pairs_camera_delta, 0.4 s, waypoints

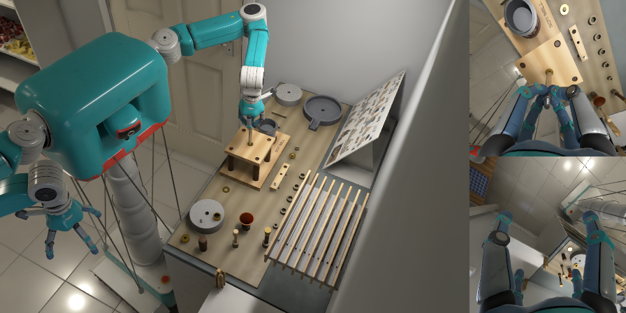R -393 190 1027, -1 65 76, 61 -60 52, 126, tips 0 -73 123, 72 0 123, 0 72 123, -72 0 123. L 56 -112 1448, 2 60 80, 98 16 -14, 6, tips 0 9 122, 9 0 123, 0 -10 123, -10 0 123. Base. Camera 1279, 1 -65 -76

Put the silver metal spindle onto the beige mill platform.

R: position x=+0 y=+0 z=+0 | L: position x=+0 y=-3 z=-3 grip=-6 thumb thumb_x=+0 thumb_y=-20 thumb_z=-14 index index_x=-30 index_y=+0 index_z=-23 middle middle_x=+0 middle_y=+29 middle_z=-23 ring ring_x=+29 ring_y=+0 ring_z=-22 | base forward=+0 left=+0 turn_left=+0.0
